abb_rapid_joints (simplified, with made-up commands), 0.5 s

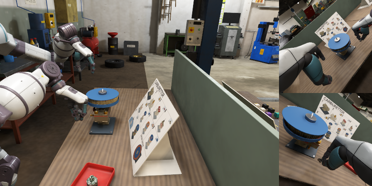R joints 76 44 -66 127 32 -96 76, 624 -105 113, 0 0 -100, 99 -14 0, 0, tips 21 46 153, 28 63 155, 9 54 81. L joints 61 51 -24 132 58 -94 31, 593 217 258, 3 0 -100, -93 36 -2, 46, tips 22 -13 152, 22 -103 153, 9 -54 93. Torso joints 496. Base. Camera 867 -919 578, 5 93 -38, 100 -4 3
T_ROB_R: MoveAbsJ [75.9,44.0,-65.6,126.8,32.3,-96.3,76.3], v10, fine, tool0;
T_ROB_R: g_MoveTo 0.0;
T_ROB_R: Set_thumb [20.8,46.0,152.9];
T_ROB_R: Set_index [27.7,63.1,154.9];
T_ROB_R: Set_middle [8.6,53.8,80.8];
T_ROB_L: MoveAbsJ [60.7,51.1,-23.8,131.9,57.6,-93.9,30.6], v10, fine, tool0;
T_ROB_L: g_MoveTo 45.7;
T_ROB_L: Set_thumb [21.6,-12.6,151.9];
T_ROB_L: Set_index [21.5,-103.3,153.2];
T_ROB_L: Set_middle [8.8,-54.2,92.9];
Set_torso [496.3];
Set_base [0.0,0.0,0.0];

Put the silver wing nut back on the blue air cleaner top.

T_ROB_R: MoveAbsJ [85.9,39.6,-60.4,123.2,44.8,-97.8,65.2], v300, fine, tool0;
T_ROB_R: Set_thumb [24.7,63.0,146.9];
T_ROB_R: Set_index [28.3,45.9,147.8];
T_ROB_R: Set_middle [8.6,56.2,78.1];
T_ROB_L: MoveAbsJ [60.9,51.2,-23.8,131.7,58.0,-94.1,30.5], v10, fine, tool0;
T_ROB_L: g_MoveTo 46.1;
T_ROB_L: Set_thumb [21.4,-12.9,152.0];
T_ROB_L: Set_index [21.8,-102.9,153.0];
T_ROB_L: Set_middle [8.8,-54.2,93.0];
Set_base [0.1,0.0,0.0];
